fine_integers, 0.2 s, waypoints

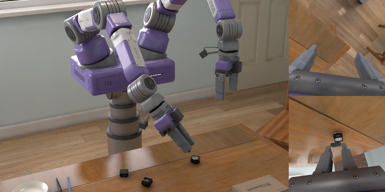R 669 -58 63, 44 46 -77, -72 70 0, 25. L 512 190 142, 0 0 -100, -50 87 0, 94. Camera 1715 -679 691, -85 39 -36, 42 91 -2
66888,-5786,6256,-9648,22820,3557,2547,51193,18972,14204,8118,-30314,-65,9400

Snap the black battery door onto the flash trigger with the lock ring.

68113,-3740,6249,-9626,22795,3534,2357,51183,18979,14243,8122,-30313,-61,9400
